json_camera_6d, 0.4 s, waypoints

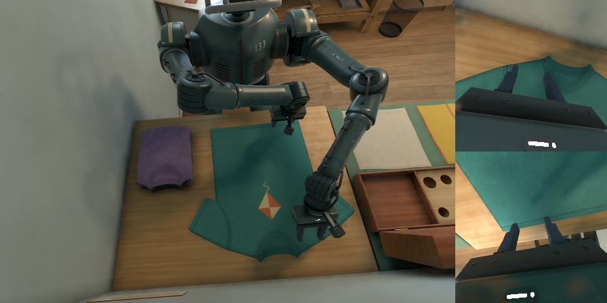R 208 -110 840, 2 27 96, -99 10 -1, 51. L 251 258 665, 8 82 56, -100 10 0, 51. Base. Camera 1566, -4 -43 -90
{"right": {"position": [0.208, -0.110, 0.840], "rotation": [0.100, 0.957, -0.272, -0.995, 0.102, -0.007], "gripper": 0.051}, "left": {"position": [0.251, 0.258, 0.665], "rotation": [0.055, 0.562, -0.825, -0.995, 0.098, 0.000], "gripper": 0.051}, "base": [0.000, 0.000, 0.000]}

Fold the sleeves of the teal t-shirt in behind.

{"right": {"position": [0.210, -0.100, 0.871], "rotation": [0.100, 0.958, -0.269, -0.995, 0.103, -0.004], "gripper": 0.051}, "left": {"position": [0.253, 0.276, 0.686], "rotation": [0.054, 0.561, -0.826, -0.995, 0.097, 0.001], "gripper": 0.051}, "base": [0.000, 0.000, 0.000]}
